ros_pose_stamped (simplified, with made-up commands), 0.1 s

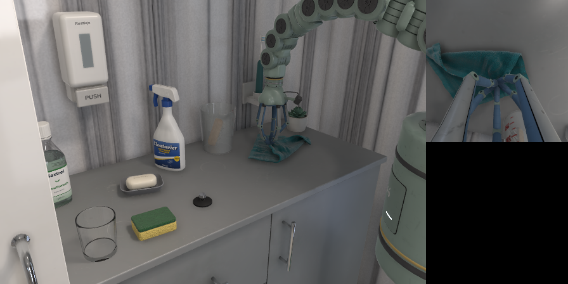R 449 -405 47, -1 1 -100, 97 26 -1, 3, tips 0 -4 189, 6 -2 192, 6 8 192, -5 7 192, -5 -2 191. Camera 354 778 535, 23 -89 -39, -97 -25 0
pose: {position: {x: 0.4488, y: -0.4049, z: 0.0473}, orientation: {x: -0.610, y: -0.792, z: 0.000, w: 0.005}}
gripper: {position: 0.0025}
thumb: {thumb_x: 0.0000, thumb_y: -0.0045, thumb_z: 0.1891}
index: {index_x: 0.0061, index_y: -0.0020, index_z: 0.1917}
middle: {middle_x: 0.0056, middle_y: 0.0077, middle_z: 0.1919}
ring: {ring_x: -0.0049, ring_y: 0.0068, ring_z: 0.1916}
little: {little_x: -0.0055, little_y: -0.0018, little_z: 0.1911}

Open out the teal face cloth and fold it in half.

pose: {position: {x: 0.4495, y: -0.3995, z: 0.0473}, orientation: {x: -0.586, y: -0.810, z: 0.000, w: 0.005}}
gripper: {position: 0.0700}
thumb: {thumb_x: 0.0000, thumb_y: 0.0290, thumb_z: 0.1682}
index: {index_x: -0.0461, index_y: 0.0148, index_z: 0.1535}
middle: {middle_x: -0.0279, middle_y: -0.0386, middle_z: 0.1534}
ring: {ring_x: 0.0272, ring_y: -0.0375, ring_z: 0.1539}
little: {little_x: 0.0446, little_y: 0.0139, little_z: 0.1545}
